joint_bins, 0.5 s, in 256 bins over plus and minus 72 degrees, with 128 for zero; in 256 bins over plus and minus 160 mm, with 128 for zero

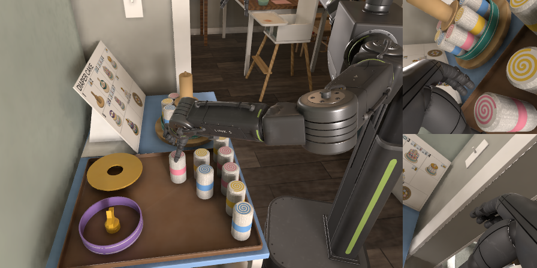R joints 137 71 -110 130 -107 72 -118, 476 -250 1175, 26 0 -97, 97 0 26, 81, tips 13 -10 103, 18 89 104, 3 89 105, -11 90 102, -24 88 86. L joints 93 68 -108 90 120 -43 -71, 550 324 920, 25 8 -97, -32 95 0, 61, tips 13 -2 104, 20 -76 106, 6 -76 105, -9 -34 56, -18 -32 50. Torso joints 713. Base. Camera 331 941 1447, 19 -79 -59, -97 -23 0

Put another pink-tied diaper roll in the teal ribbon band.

128 128 128 128 128 128 128 255 128 128 128 128 128 128 128 128 128 128 128 128 128 128 128 126 127 124 127 131 134 124 120 128 118 128 128 138 128 128 135 128 128 128 128 128 128 128 129 128 128 128
